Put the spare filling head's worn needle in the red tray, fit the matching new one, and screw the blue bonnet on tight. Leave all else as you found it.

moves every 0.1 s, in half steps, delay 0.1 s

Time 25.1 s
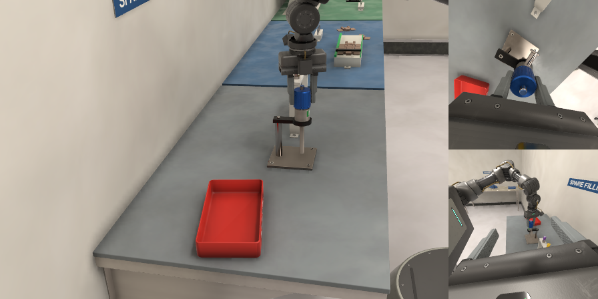C527 R594560637459515410410476537110e664583736 L540630558500600500599500516043e564538506

L499500502500386500500e496512495
L499500502500388500500e502496501
L499500502500388500500
L499500502500388500500e499502497
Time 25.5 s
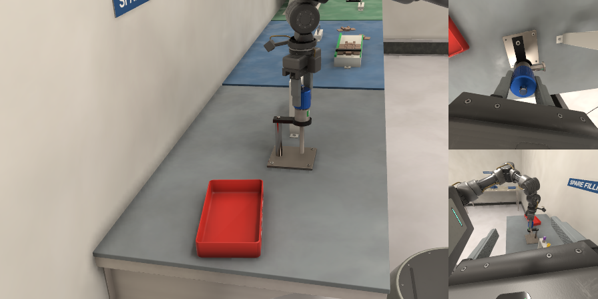C527 R594560637459515410410476537110e664583736 L540630558500600500554500584043e563541505

L499500502500386500500e503490502
L499500502500388500500
L499500502500388500500e501498498
L500500500500388500500e502496501
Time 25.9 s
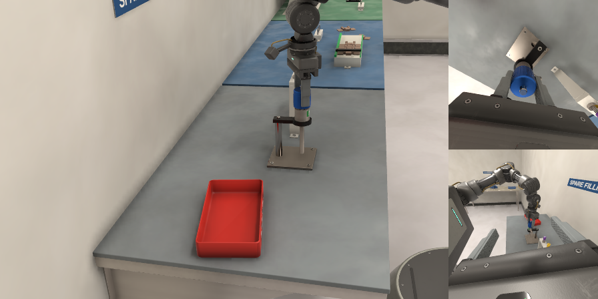C527 R594560637459515410410476537110e664583736 L540629558500600500464500593043e563540505

L500500500500388500500
L499500502500388500500e499502502
L499500502500388500500e502494504
L500500500500388500500
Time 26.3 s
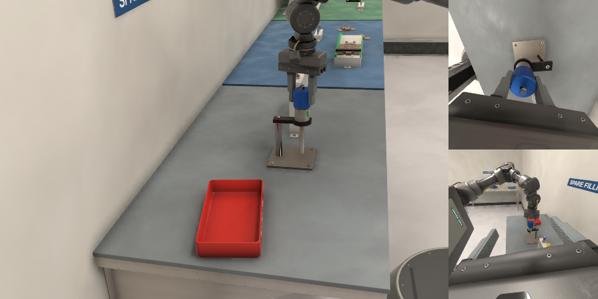C527 R594560637459515410410475537110e664583736 L540629558500600500407500537043e563540505

L500500500500386500500e501498503
L500500500500386500500
L500500500500388500500e497504501
L500500500500388500500e502494504
